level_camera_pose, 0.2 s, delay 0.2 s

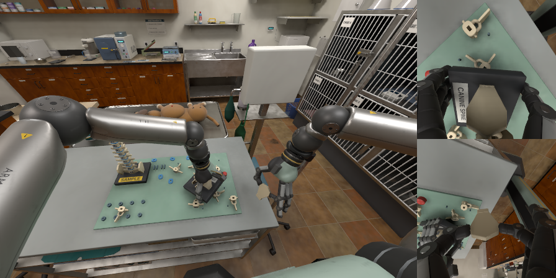R 207 486 251, -36 90 -24, 47 -4 -88, 40, tips 0 -33 130, 23 78 145, 0 25 131, -23 83 143. L 5 571 312, 19 98 -9, -61 5 -79, 114, tips 0 66 146, 23 -65 146, 0 -65 147, -23 -66 147. Base. Camera 636, 0 67 74, 100 0 0
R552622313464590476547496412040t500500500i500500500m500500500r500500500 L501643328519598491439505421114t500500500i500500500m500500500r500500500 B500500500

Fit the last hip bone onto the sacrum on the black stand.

R552622313464590476547496412026t500505499m500490496r500505496 L498643324516598488436501423099t500465502i500521503m500520503r500521503
